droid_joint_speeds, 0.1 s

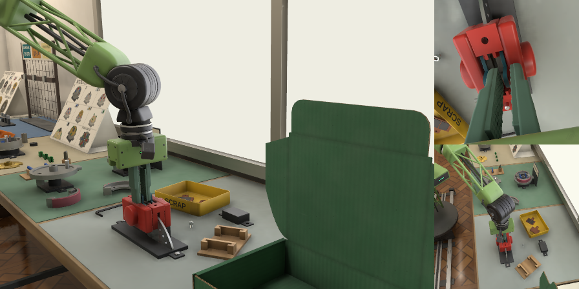R joints 4 45 77 0 57 -142, 995 -73 81, 1 0 -100, -68 -73 -1, 11. Torso joints 538. Base. Camera 1286 -922 395, -15 97 -21, 99 15 -2

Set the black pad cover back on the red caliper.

[0.00, -0.03, -0.06, 0.00, 0.09, 0.00, 0.89, 0.001, 0.000, 0.000, 0.00]
